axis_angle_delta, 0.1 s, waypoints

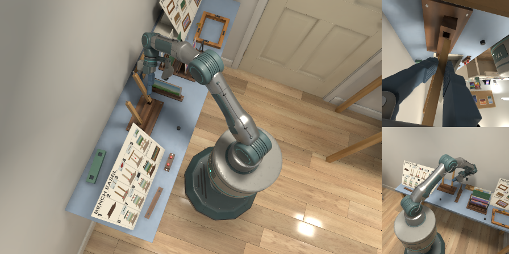R 485 -338 163, 11 71 -69, -90 37 23, 17. Base. Camera 428 329 1525, -10 -33 -94, -99 5 9

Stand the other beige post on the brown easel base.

position: 0.3 -0.1 -0.7; rotation: 0.11 -0.91 -0.40 1.0; gripper: 0.8
base: 0.1 0.1 0.0
